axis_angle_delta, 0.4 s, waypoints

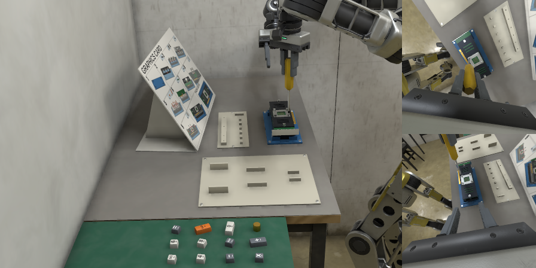R 478 41 154, -37 60 -71, 85 53 0, 44. L 358 196 198, 0 0 -100, 98 -21 0, 22. Base. Camera -238 1463 722, 53 -71 -46, -82 -57 -7

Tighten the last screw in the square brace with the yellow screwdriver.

right position: 0.0 0.0 0.0
left position: 0.0 0.0 -0.6; gripper: 0.0
base: 0.0 0.0 0.0
